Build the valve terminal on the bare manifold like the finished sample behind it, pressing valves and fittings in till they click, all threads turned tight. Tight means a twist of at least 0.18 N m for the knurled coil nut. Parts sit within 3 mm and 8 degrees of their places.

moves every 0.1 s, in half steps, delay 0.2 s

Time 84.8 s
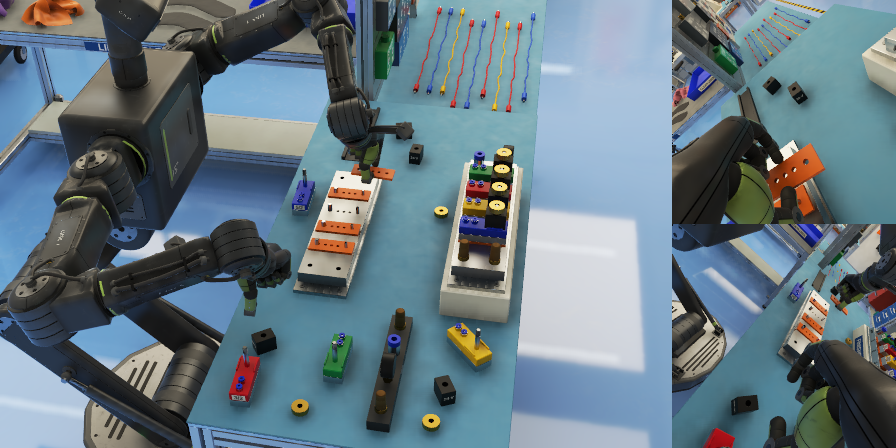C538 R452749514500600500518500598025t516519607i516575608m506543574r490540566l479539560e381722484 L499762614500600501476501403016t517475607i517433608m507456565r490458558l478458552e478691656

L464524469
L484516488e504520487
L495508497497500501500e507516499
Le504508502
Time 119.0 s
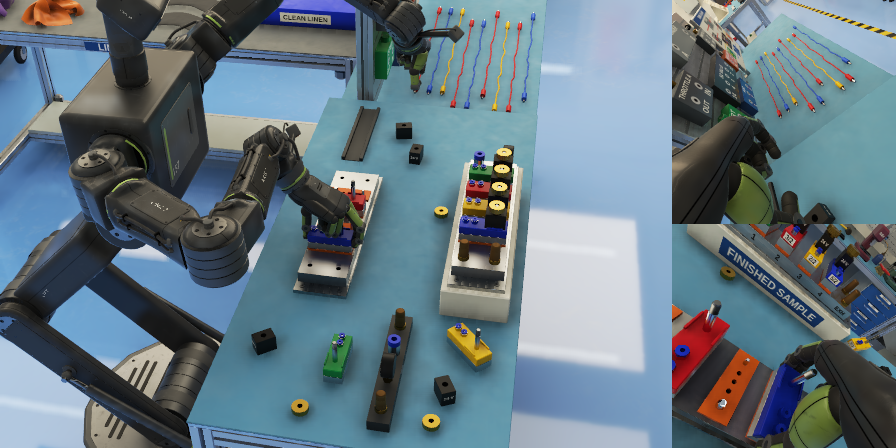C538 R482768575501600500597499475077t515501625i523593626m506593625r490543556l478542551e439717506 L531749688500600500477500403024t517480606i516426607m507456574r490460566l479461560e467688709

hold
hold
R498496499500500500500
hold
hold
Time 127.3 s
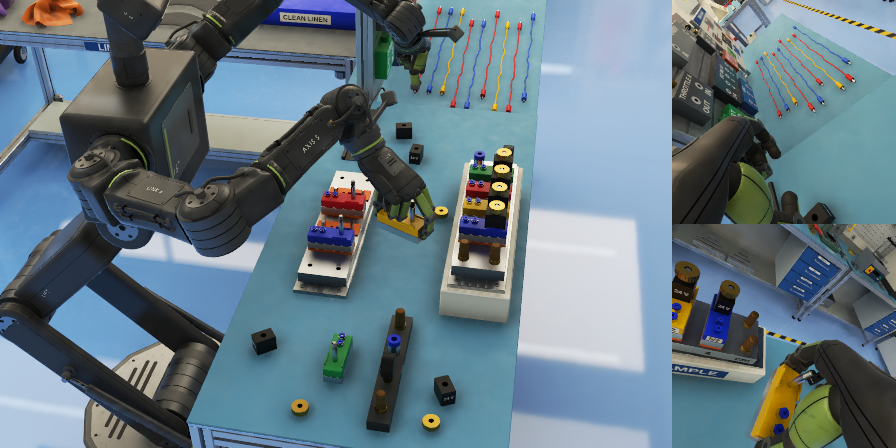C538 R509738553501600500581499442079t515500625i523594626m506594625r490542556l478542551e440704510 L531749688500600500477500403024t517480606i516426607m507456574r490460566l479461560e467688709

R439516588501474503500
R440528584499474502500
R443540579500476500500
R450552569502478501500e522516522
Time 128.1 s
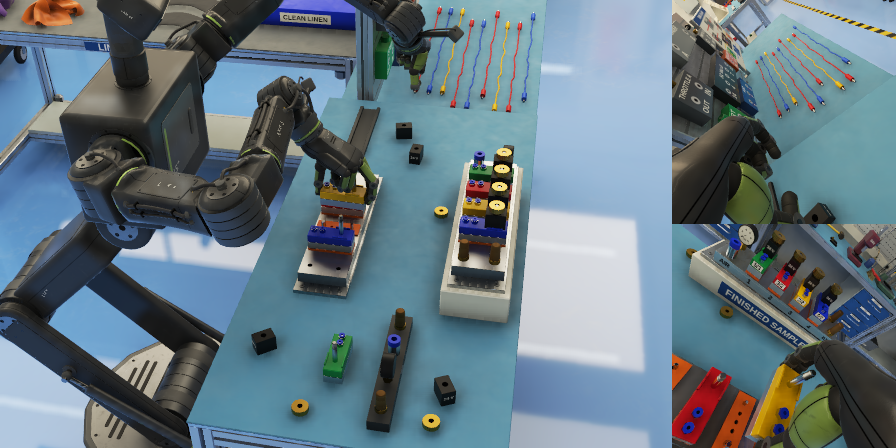C538 R487754587500600500597500474079t515500625i523594626m506594625r490542556l478542551e448709518 L531749688500600500477500403024t517480606i516426607m507456574r490460566l479461560e467688709

R495526502500498500500
hold
hold
hold
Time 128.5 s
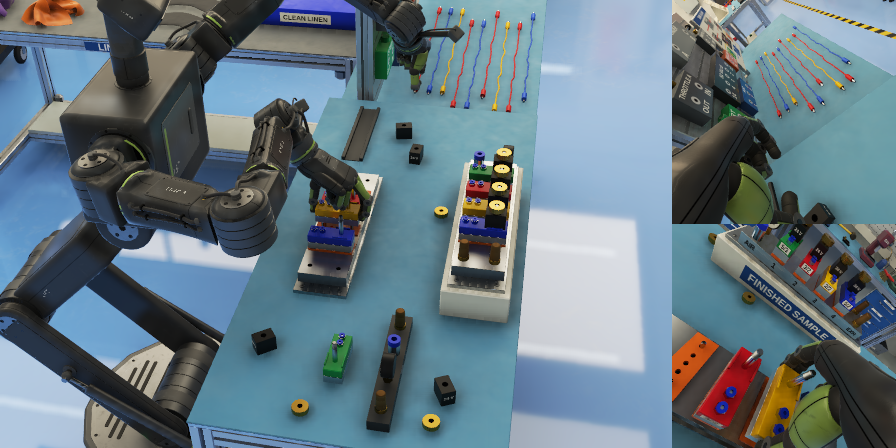C538 R485763589500600500597500477079t515500625i523594626m506594625r490542556l478542551e449713519 L531749688500600500477500403024t517480606i516426607m507456574r490460566l479461560e467688709

hold
R499498497
R497500496
R497502496
R497504496
R497508496
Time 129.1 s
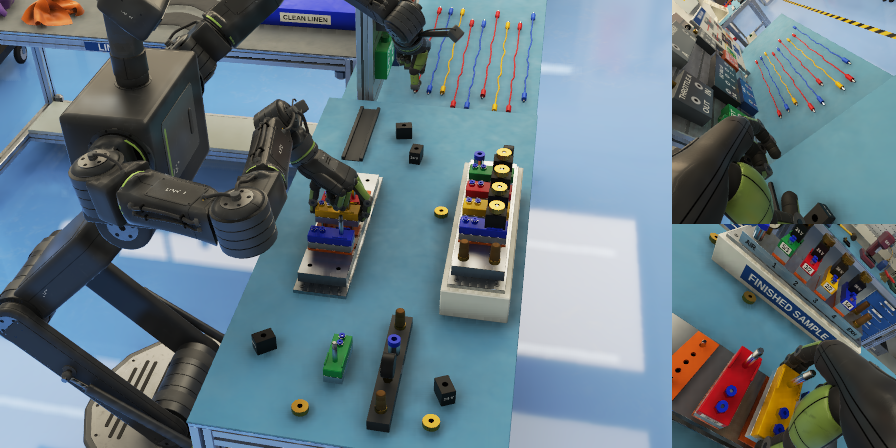C538 R485763589500600500597500477079t515500625i523594626m506594625r490542556l478542551e449714519 L531749688500600500477500403024t517480606i516426607m507456574r490460566l479461560e467688709

R496508498
R498508499
R498510499500498500500
R499510497t500522500i501490500m499489499r500501500
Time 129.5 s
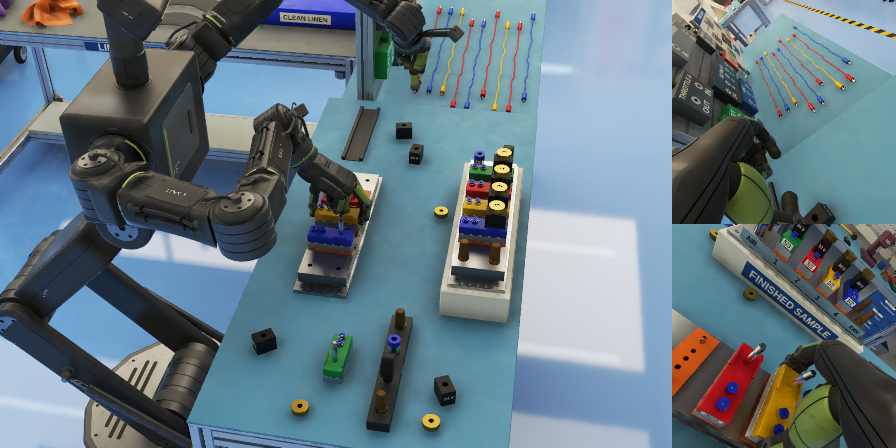C538 R485765589500600500597500477079t515499625i523593626m506593625r490542556l478542551e449715518 L531749688500600500477500403024t517480606i516426607m507456574r490460566l479461560e467688709

R499510497
R498508499
R496508498
hold
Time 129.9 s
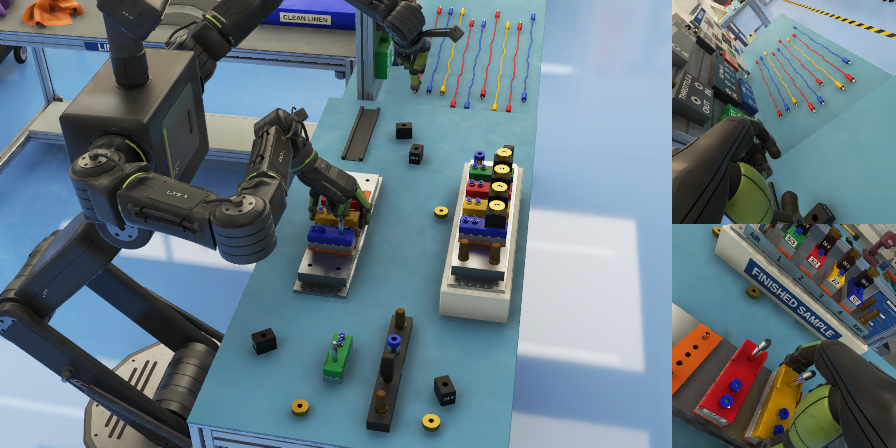C538 R485767589500600500597500477079t515499624i524592625m506593625r490543556l478542551e449716518 L531749688500600500477500403024t517480606i516426607m507456574r490460566l479461560e467688709

hold
R499514497t500529500i499488501m500487499
R499522497t502547494i499479500m500479497l500500501
R497526496t503557490i498474499m500475496
R497528496t505558488i498471498m500472495l500501500
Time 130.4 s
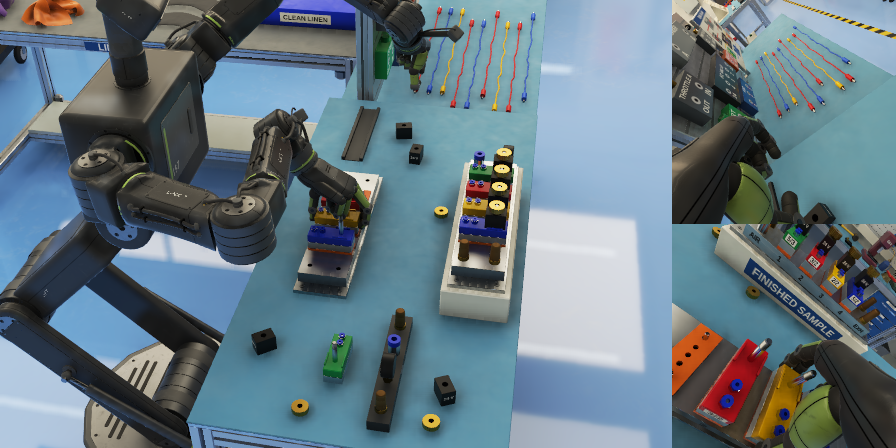C538 R485768589501600500597499477078t515499624i524592625m506592625r490543556l478541551e449717518 L531749688500600500477500403024t517480606i516426607m507456574r490460566l479461560e467688709

Rt505558487l500500499
hold
hold
hold
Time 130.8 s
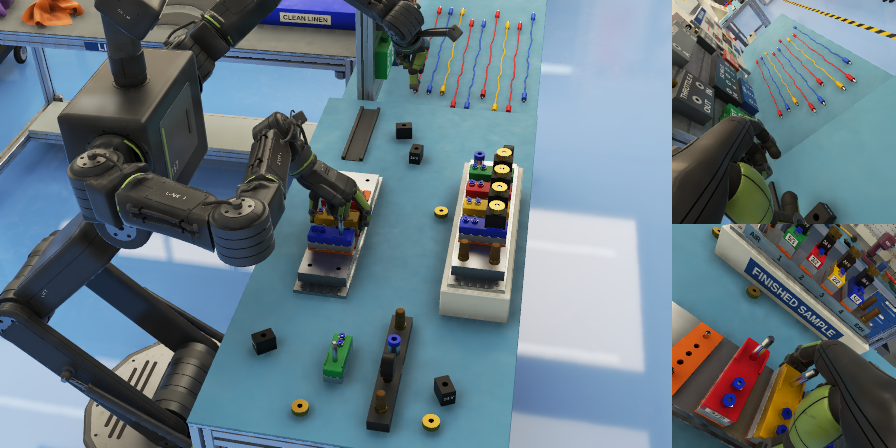C538 R485769589502600500597498477077t514499624i524591625m506592624r490543556l478542551e449718518 L530749688500600500477500403024t517480606i516426607m507456574r490460566l479461560e467688709

hold
R499514497
R499504497e500494500
R499498497e499488502
R499492497e499490502
Re500500500
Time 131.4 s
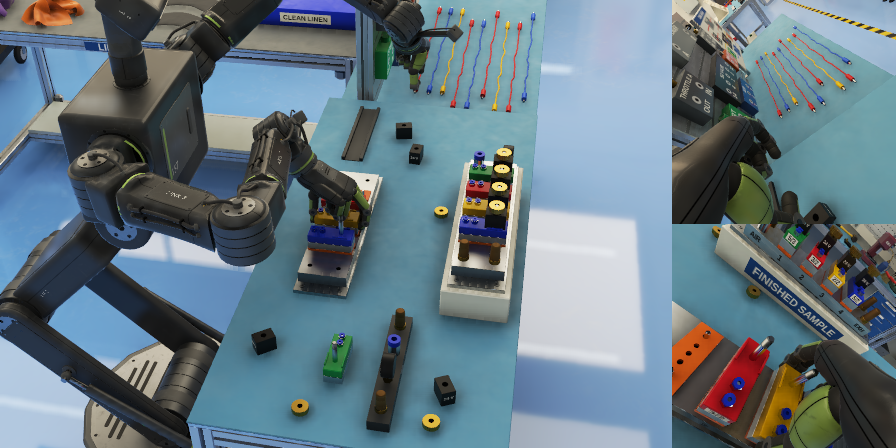C538 R485768589501600500597499477077t515500624i524592625m506592624r490543556l478542551e449716518 L531749688500600500477500403024t517480606i516426607m507456574r490460566l479461560e467688709

R499492497
hold
hold
R496496498500500500500
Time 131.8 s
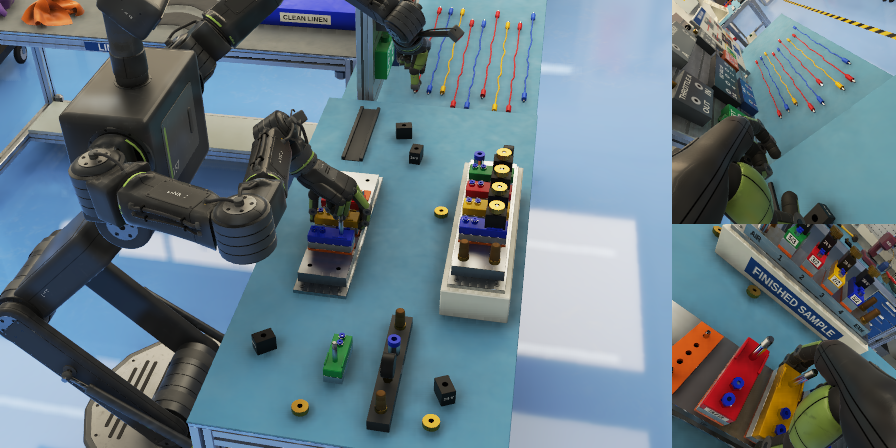C538 R485768589501600500597499478077t515500624i524592625m507592625r490543556l478542551e449716518 L531749688500600500477500403024t517480606i516426607m507456574r490460566l479461560e467688709

hold
hold
hold
R498498499t502550492i498475499m499475496
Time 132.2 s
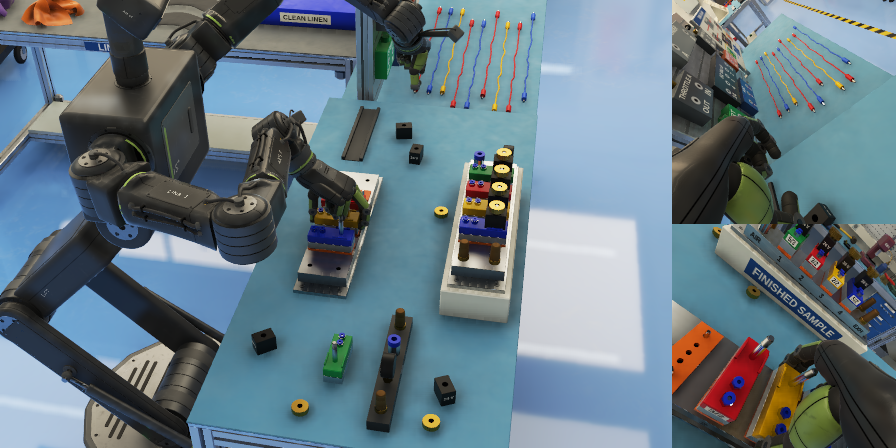C538 R485768589502600499597498478077t515500624i524592625m507592625r490543556l478542551e449716518 L531749688500600500477500403024t517480606i516426607m507456574r490460566l479461560e467688709

Rt500521500i499490500m500489499
Rt500499500i500501500m500501500
Rt500497500i500503500m500503500
Rt500496500i500505500m500504500
Rt500493500i500508500m500508500r500499502l501499503
Rt500495500i499506500r500498506l500499503
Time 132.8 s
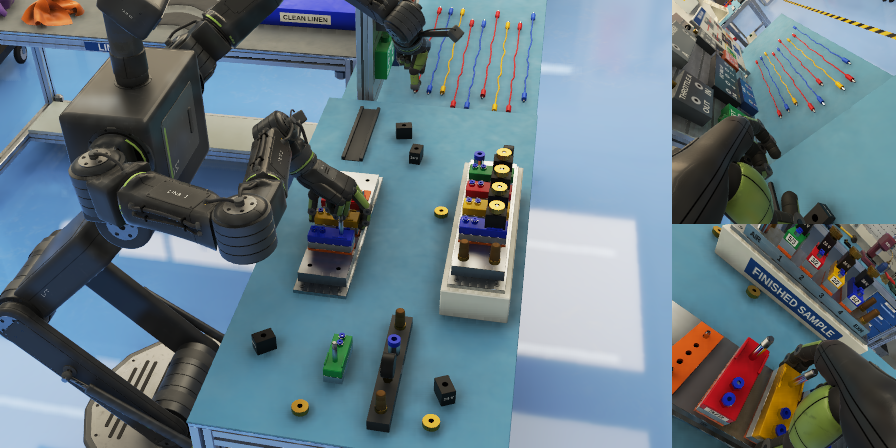C538 R485768589501600499597499478083t515496624i524595625m506595625r490543556l478542551e449716518 L531749688500600500477500403024t517480606i516426607m507456574r490460566l479461560e467688709

Rt500498500i499502500m500504500r500499505l501498506
Rr500499503l500499503
R499496497t500502500r500500502
R499494497502502501500t500501500r500500502l500500502
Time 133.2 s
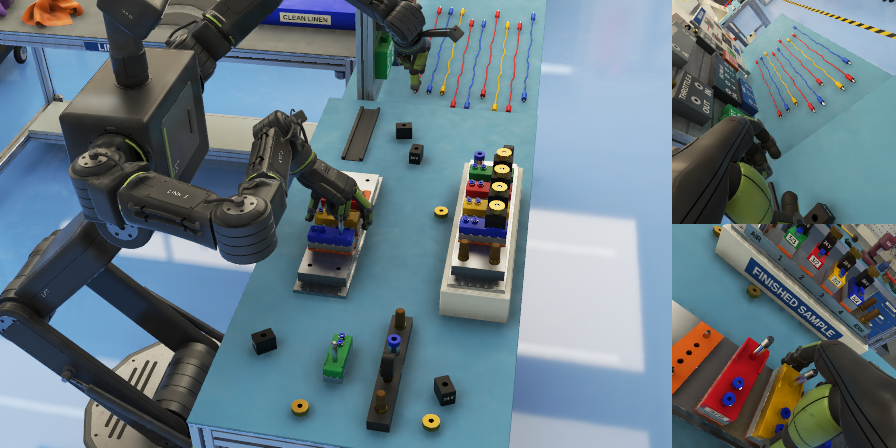C538 R485768589501600499597499478095t515491624i524601625m507601625r490541561l478540555e449716518 L531749688500600500477500403024t517480606i516426607m507456574r490460566l479461560e467688709

Rr500500503l501500503
Rl501500503
Rr500500502l501500504
R500496496t500497500i500503500m500502501l500500504
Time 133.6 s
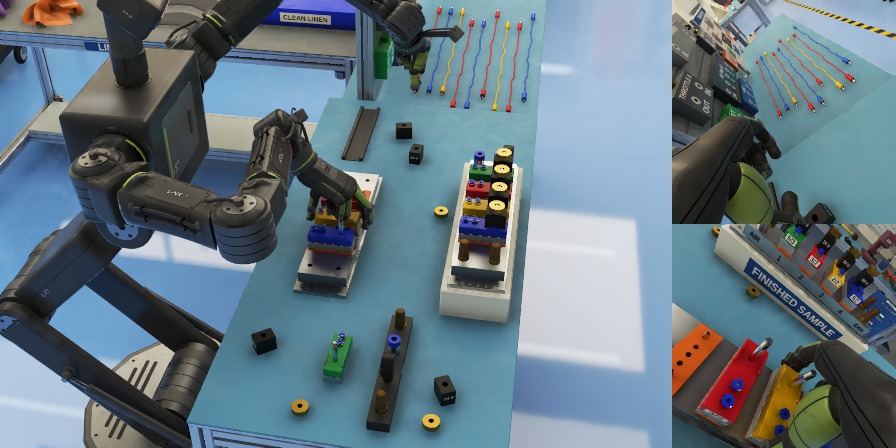C538 R485768589500600500597500477093t515493624i524600625m507601625r490541564l479539558e449716518 L531749688500600500477500403024t517480606i516426607m507456574r490460566l479461560e467688709

R500476496t500496499i500504499m500504500r500499501l500500504
R500452496m500503500r500499501
R498448490500502500500
R496458485499506502500i500501500l500500499
R496468462502520501500
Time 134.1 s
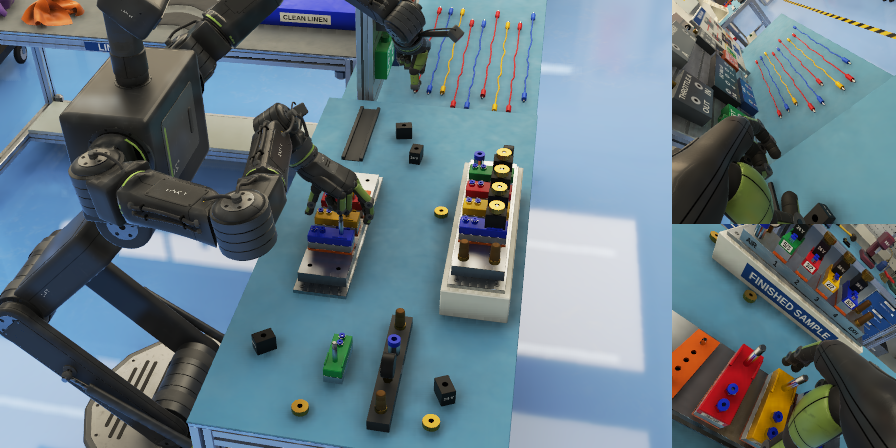C538 R486761588501600500597499477096t515489623i524604625m507605625r490540566l479539562e448712518 L531749688500600500477500403024t517480606i516426607m507456574r490460566l479461560e467688709

R495472433502538501500l500500498e474482471
R494480412500548500500l500500498e463466466
R496486404500552500500e458458468
R496490404500554500500e457460470
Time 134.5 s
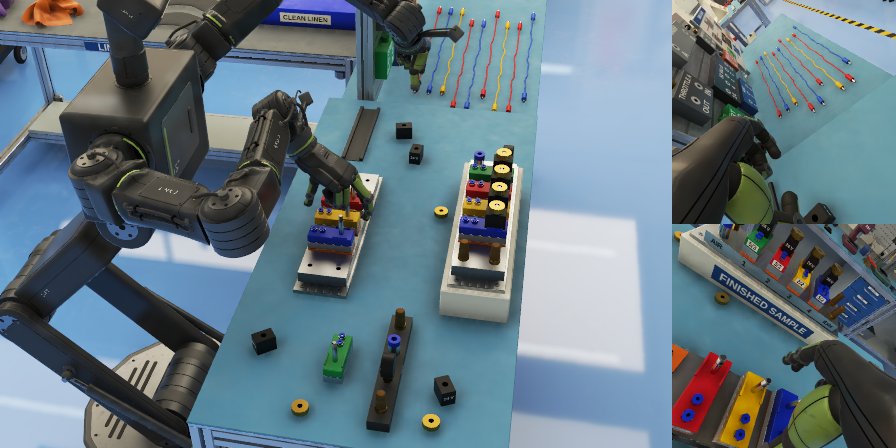C538 R485755578500600501590500457096t515489623i524605625m507605625r490540566l479539561e443707513 L531749688500600500477500403024t517480606i516426607m507456574r490460566l479461560e467688709

R496494404499554502500e456460472
R497496403499554502500e457466474
R497498403500554500500e460472478
R494500403500554500500e461472483
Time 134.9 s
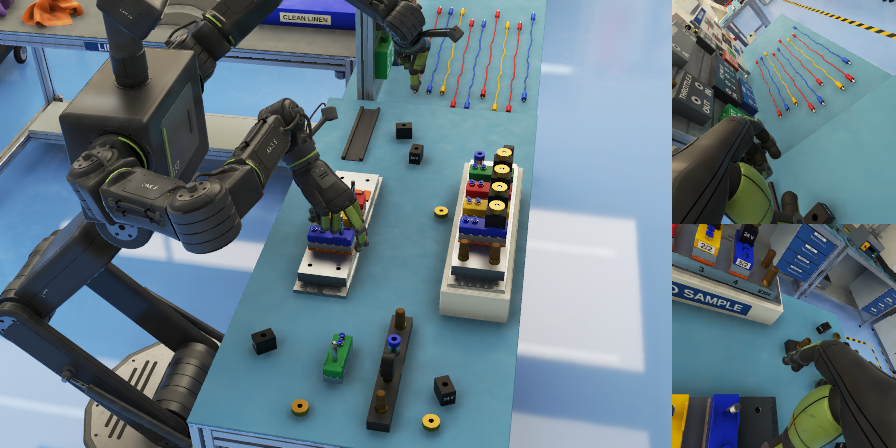C538 R485753557500600501566501425096t515489623i524605625m507605625r490540566l479539560e433699506 L531749688500600500477500403024t517480606i516426607m507456574r490460566l479461560e467688709

R496502404500554500500e468484484
R497502403499554502500e474494485
R497504403499554502500e477492488
R496506404498554499500e481498488
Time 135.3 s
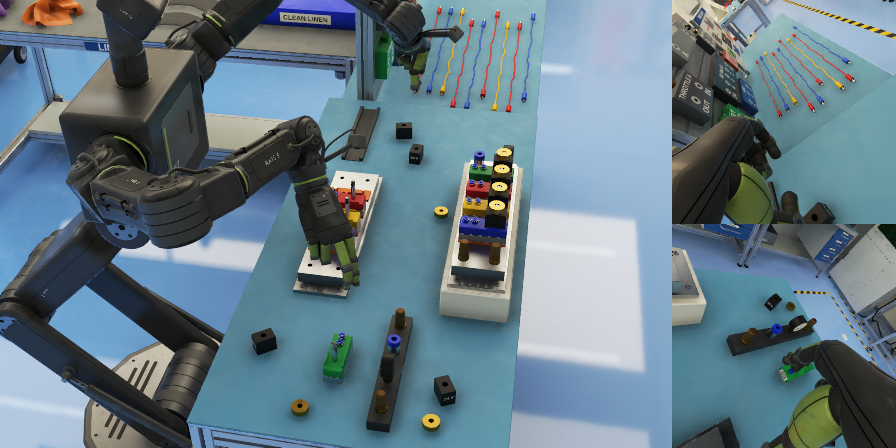C538 R484754536500600502530502405096t515489623i524605625m507605625r490540566l479539560e425695502 L531749688500600500477500403024t517480606i516426607m507456574r490460566l479461560e467688709

R496508404498552499500e487510487
R495510415499546502500
R496512431499540502500
R498510459498524499500
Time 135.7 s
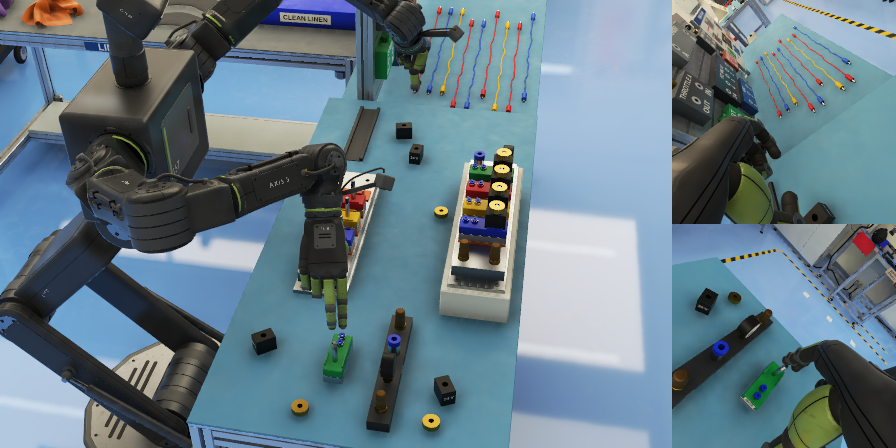C538 R483756514500600501490501400096t515489623i524605625m507605625r490540566l479539560e422697499 L531749688500600500477500403024t517480606i516426607m507456574r490460566l479461560e467688709

R499504484498508499500
R498500499500502500500
R496498503
hold
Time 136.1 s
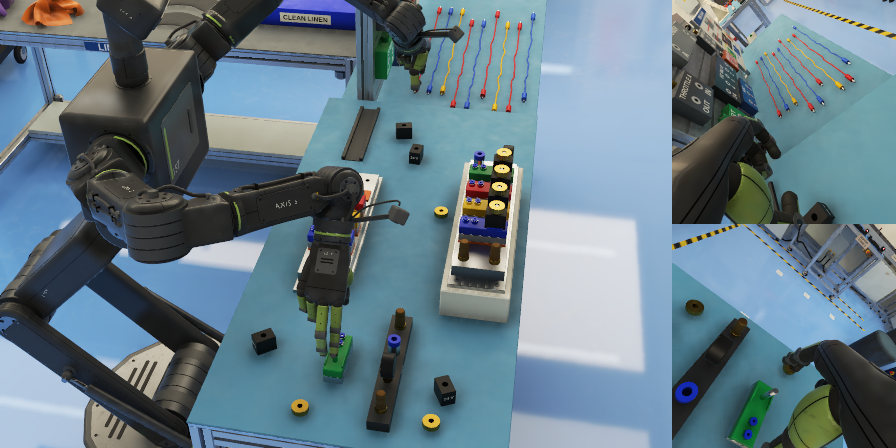C538 R483758507500600501475501403096t515489623i524605625m507605625r490540566l479539560e422698498 L531749688500600500477500403024t517480606i516426607m507456574r490460566l479461560e467688709

hold
R498516499
R498536499498500499500
R498560499
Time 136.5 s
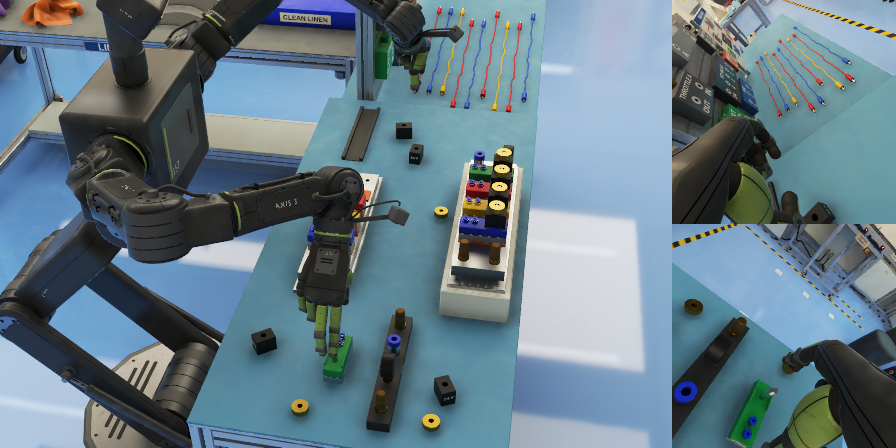C538 R483759507500600501475501403096t515489623i524605625m507605625r490540566l479539560e422699498 L531749688500600500477500403024t517480606i516426607m507456574r490460566l479461560e467688709

R498572499498500499500t500509501i500495501m500494500e515524501
R497566501t500516501i500488501m500487500
R499544502t500515501i500488500m500487500
R497522501t500504500i500490499m500488500
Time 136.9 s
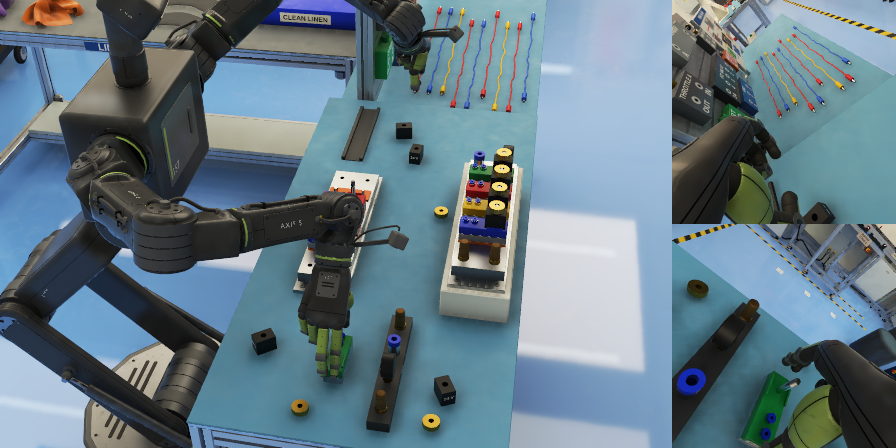C538 R483773506500600500475500403088t515496624i524599626m507599625r490540566l479539560e424704498 L531749688500600500477500403024t517480606i516426607m507456574r490460566l479461560e467688709

Rt500505501i500501500m500498500
Rt500514501i500498501m500495500r500500498l500500498
Rt500525500i499495502m499493500r500500497l501500497
Rt501525500i499491502m499490500
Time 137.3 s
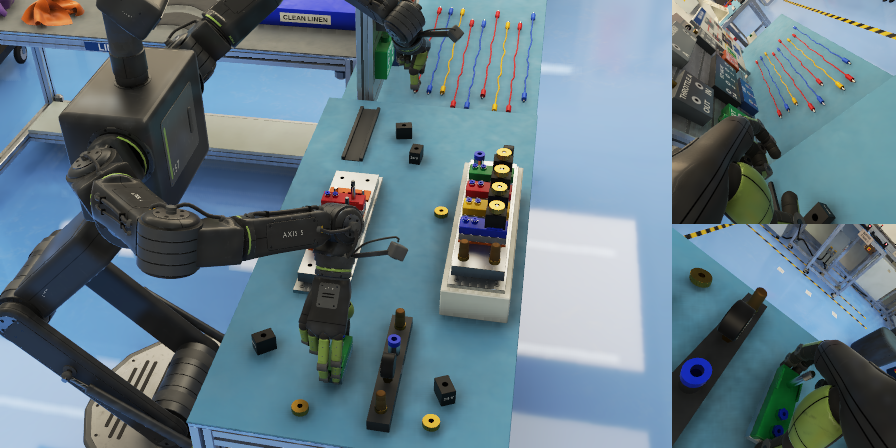C538 R483776507501600500475500403081t515499624i524595625m507594625r490540566l479539559e425705498 L531749688500600500477500403024t517480606i516426607m507456574r490460566l479461560e467688709

Rt501524499i499489501m499487499r500500497l501501497
Ri500488501r500500497
Rm500487500l500500498
Rr500500497l500500498
hold
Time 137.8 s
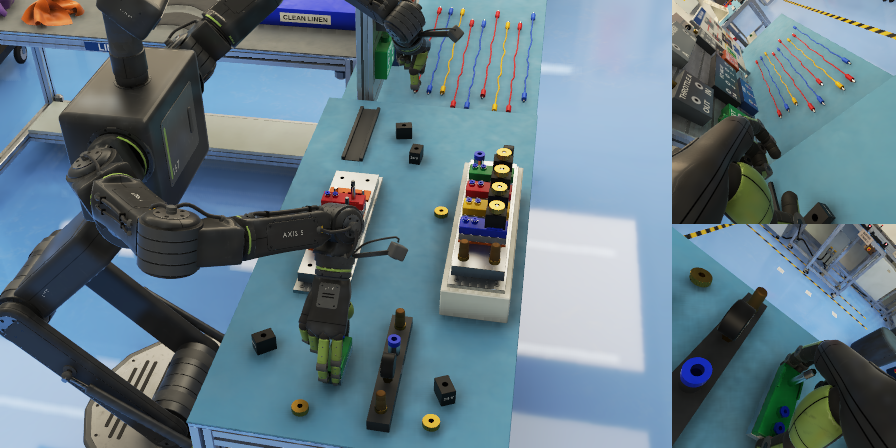C538 R483776507501600500475500403079t515501624i523595626m506595625r490540561l479540555e425705498 L531749688500600500477500403024t517480606i516426607m507456574r490460566l479461560e467688709

R498498499r500501497l500501498
R499484502500498500500
R498466508500496500500
R500446527500488500500i499490501r500501498l500501498
R502432550500480500500
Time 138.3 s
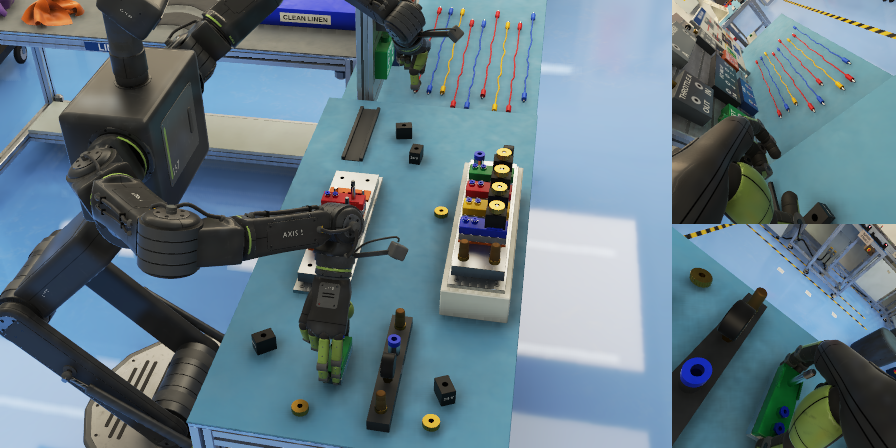C538 R483774507500600500476500403079t515501624i524595626m506595625r490541558l479541553e424704498 L531749688500600500477500403024t517480606i516426607m507456574r490460566l479461560e467688709

R504430573500472500500e510462521
R505432589500464500500t500524499r499501499e515458528
R504438596499460502500e520460532
R506444597500460500500e523460536
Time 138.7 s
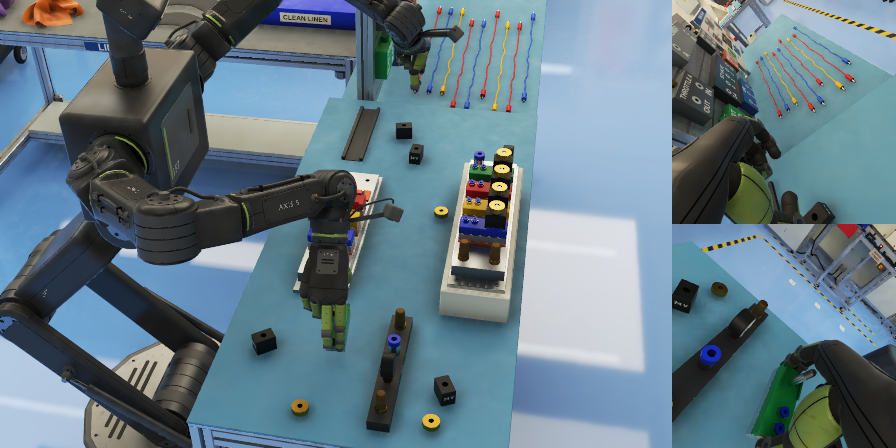C538 R484761519500600500493500400079t515501624i523595626m506595625r490541556l478542551e426697502 L531749688500600500477500403024t517480606i516426607m507456574r490460566l479461560e467688709

R507448599500458500500e520446546
R507452599502458501500e518448549
R504456600502458501500e521462548
R505460603500458500500e524472546
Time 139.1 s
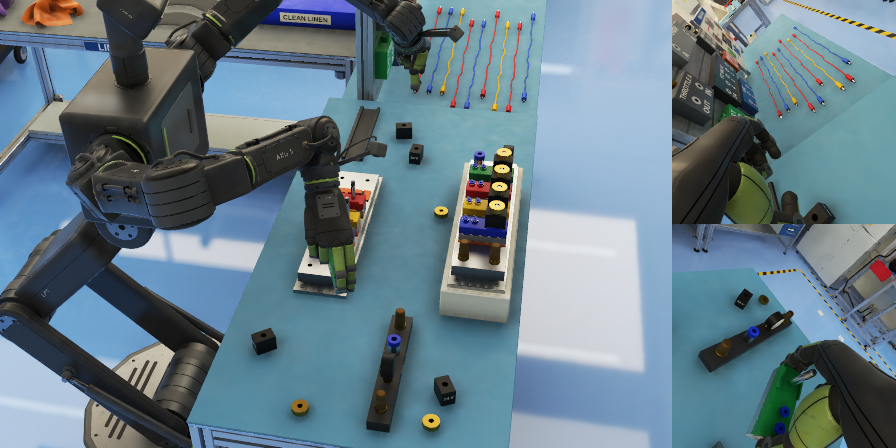C538 R486749541500600499525499403079t515501624i523595626m506595625r490542556l478542551e430686511 L531749688500600500477500403024t517480606i516426607m507456574r490460566l479461560e467688709

R505464603500458500500e525476548
R506468601500456500500e525480548
R507474604502456501500e525484548
R507478604503456499500e526488551
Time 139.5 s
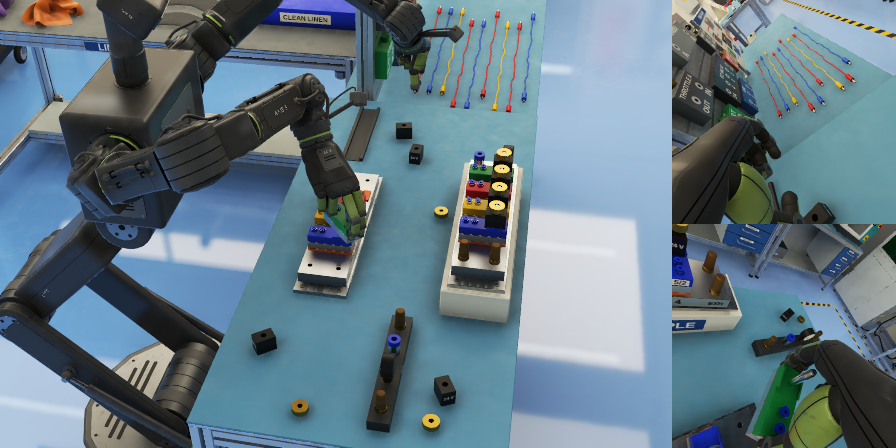C538 R488741563500600499554499416079t515501624i523595626m506595625r490542556l478542551e436680522 L531749688500600500477500403024t517480606i516426607m507456574r490460566l479461560e467688709

R506486606503456499500e528492552
R505494603501456498500e530498553
R506506601500456500500e534510553
R505516598502458501500e539524548
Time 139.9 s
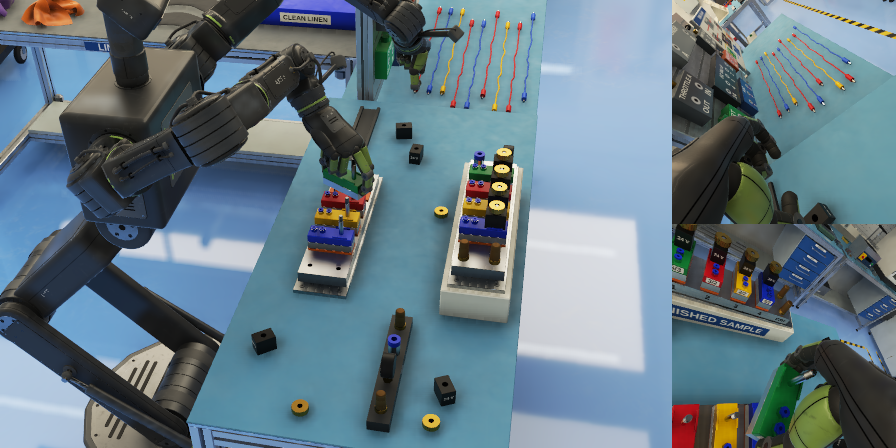C538 R490738587500600499579500439079t515501624i523595626m506595625r490542556l478542551e442678534 L531749688500600500477500403024t517480606i516426607m507456574r490460566l479461560e467688709

R504534591503462499500
R503552580503466499500
R502568559501474498500
R500576540501482498500
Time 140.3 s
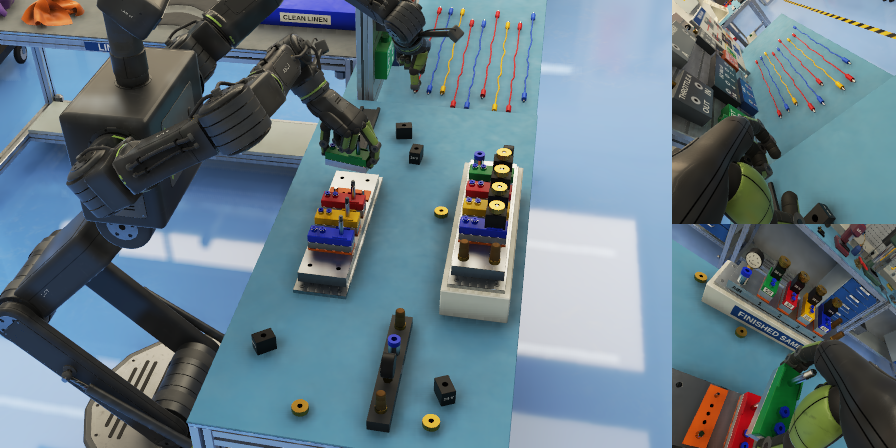C538 R491744608500600499594500466079t515501624i523595626m506595625r490542556l478542551e450684544 L531749688500600500477500403024t517480606i516426607m507456574r490460566l479461560e467688709

R498572521502490501500
R498558508502496501500e516526512
R497532501
R496506498501500498500
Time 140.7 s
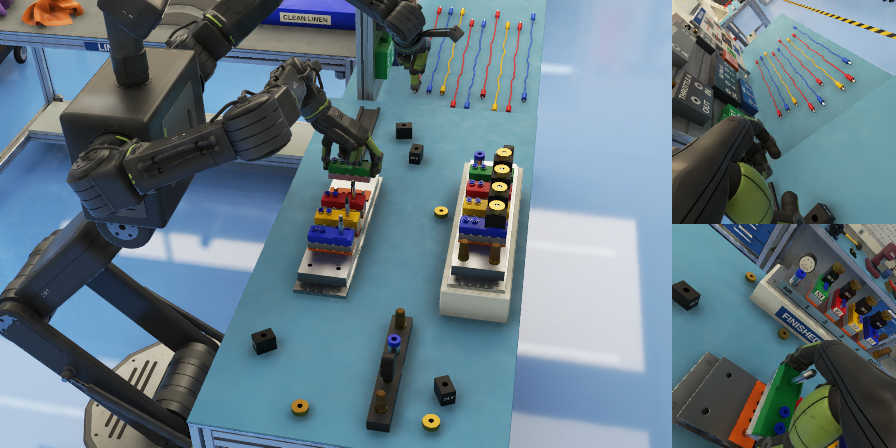C538 R492760616499600499597501477079t515501624i523595626m506595625r490542556l478542551e455692549 L531749688500600500477500403024t517480606i516426607m507456574r490460566l479461560e467688709

hold
R499496497
hold
R496498498498502499500
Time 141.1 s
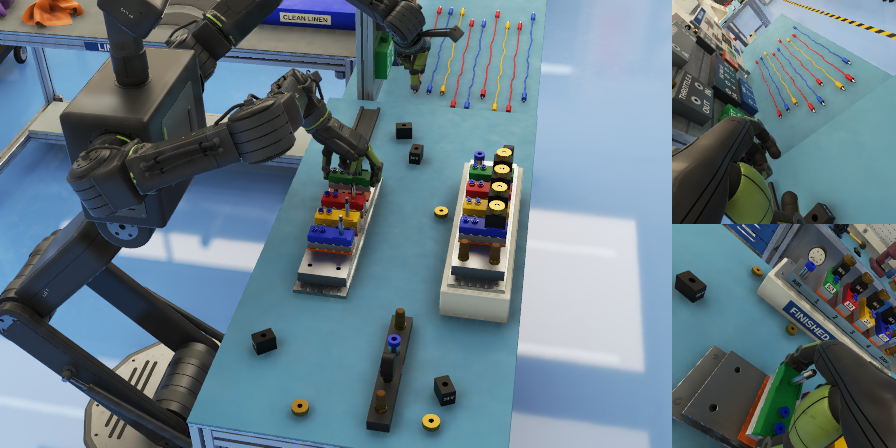C538 R492763617500600500597500477079t515501624i523595626m506595625r490542556l478542551e456692549 L531749688500600500477500403024t517480606i516426607m507456574r490460566l479461560e467688709

R495500497496502500500
R495504497
R496508498
R496508498
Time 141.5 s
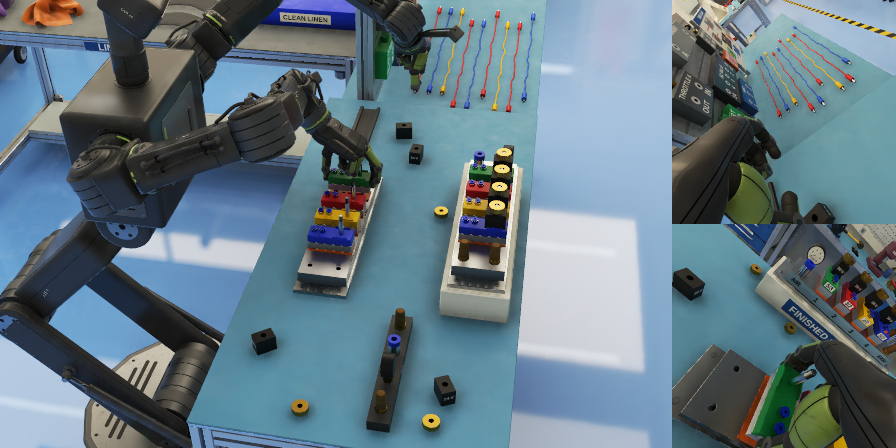C538 R492764616500600498597500476079t515501624i523595626m506595625r490542556l478542551e456692551 L531749688500600500477500403024t517480606i516426607m507456574r490460566l479461560e467688709

R496508498
R497510496
R499510497
R498508499
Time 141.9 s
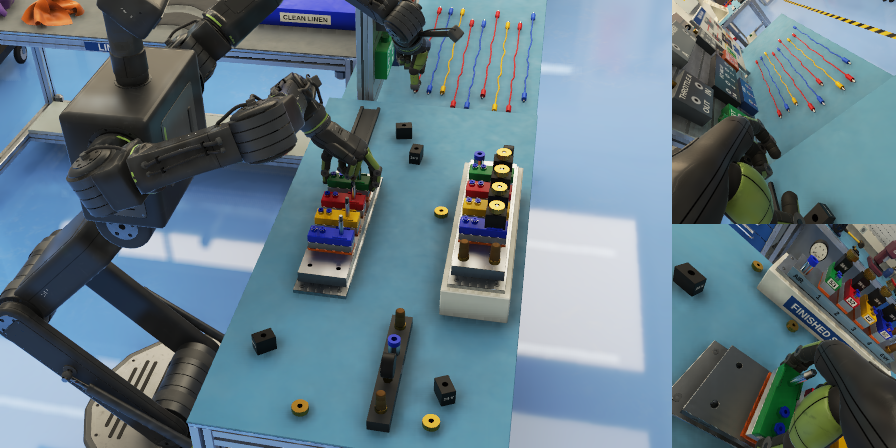C538 R491766616500600498597500477079t515501624i523595626m506595625r490542556l478542551e457694551 L531749688500600500477500403024t517480606i516426607m507456574r490460566l479461560e467688709

R498508499
R499508497
hold
R498498499500500500500
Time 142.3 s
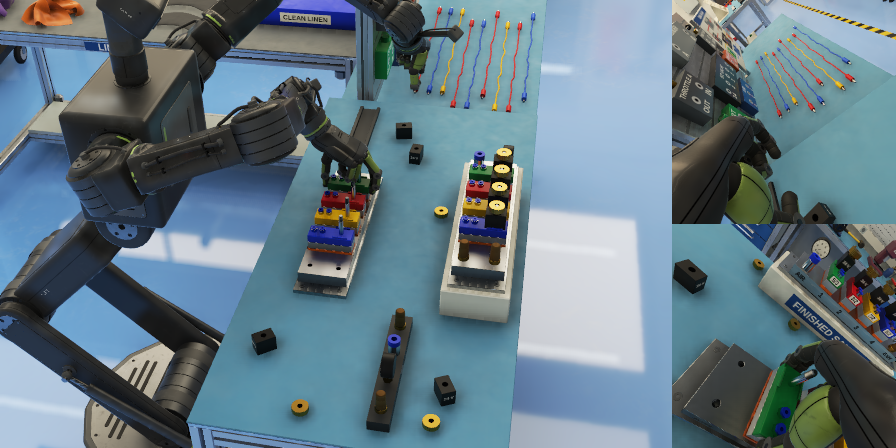C538 R492767616500600498597499477079t514501624i523595626m506595625r490542556l478542551e457694551 L531749688500600500477500403024t517480606i516426607m507456574r490460566l479461560e467688709

hold
hold
hold
hold
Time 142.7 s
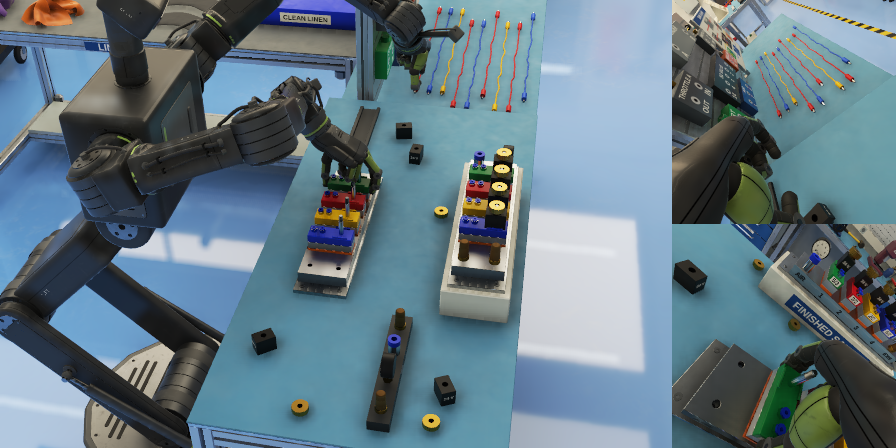C538 R492767616500600498597499477079t514501624i523595626m506595625r490542556l478542551e457694551 L531749688500600500477500403024t517480606i516426607m507456574r490460566l479461560e467688709

hold
R499508497
R497518496t502539496i500483501m500481498r500501500l500500501
R497524496t505556488i499474500m500472496
R497528496t505557486i499473499m500472495
R497528496t505558486i498472499m500471495
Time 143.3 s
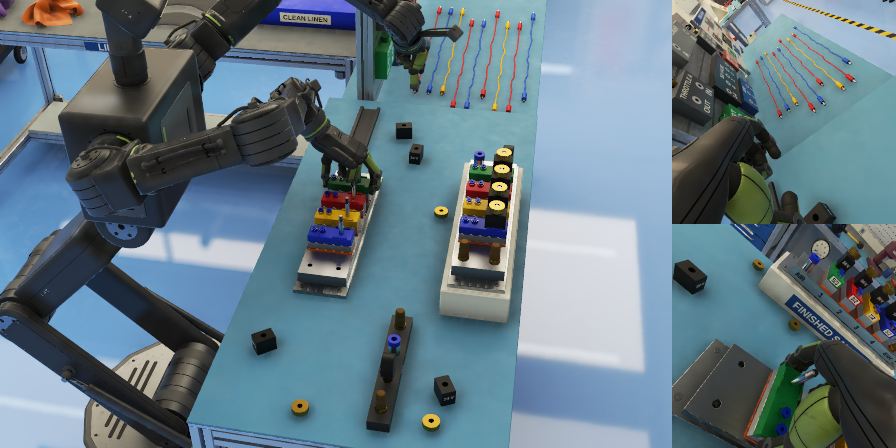C538 R492768616501600498597498476078t514501624i523594626m506594625r490542556l478542551e457695551 L531749688500600500477500403024t517480606i516426607m507456574r490460566l479461560e467688709

Rt505558485l500500499
R499526497
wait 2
R499514497
R497504496
R499496497t505557486i499473499
